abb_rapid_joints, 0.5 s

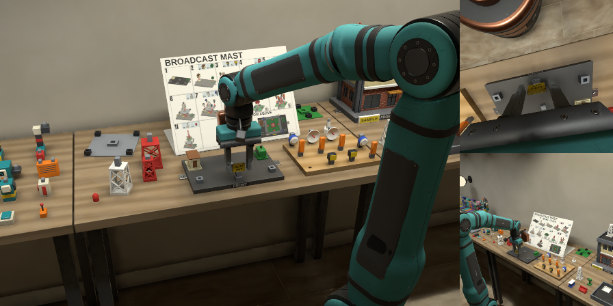R joints -24 -9 127 0 63 20, 479 185 59, 0 0 -100, -7 100 0, 46. Camera -605 434 707, 86 -18 -48, -20 -98 0
MoveAbsJ [-24.0,-9.4,126.6,-0.2,62.9,20.2], vmax, fine, tool0;
g_MoveTo 45.8;

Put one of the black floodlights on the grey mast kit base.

MoveAbsJ [-17.7,-12.8,123.4,0.0,69.2,13.8], vmax, fine, tool0;
